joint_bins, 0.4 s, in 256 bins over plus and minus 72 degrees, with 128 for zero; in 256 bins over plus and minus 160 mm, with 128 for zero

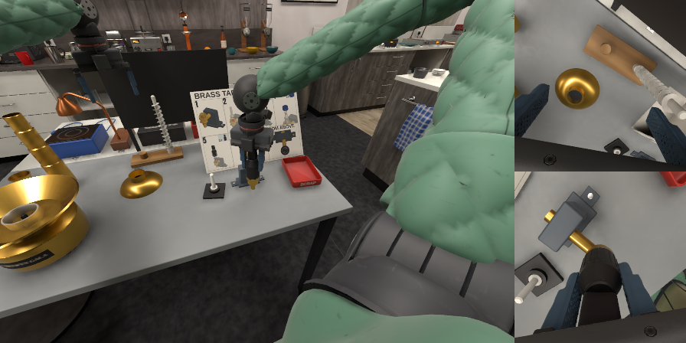R joints -14 127 12 139 112 -61 109, 493 -346 123, 0 0 -100, -84 -55 0, 41. L joints 107 8 -91 63 104 -98 56, 901 -112 281, 0 0 -100, 0 -100 0, 110. Torso joints 465. Camera 128 -59 476, 60 -50 -63, -64 -77 0

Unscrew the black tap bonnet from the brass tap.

123 118 137 128 123 118 46 73 128 128 128 128 128 128 128 255 128
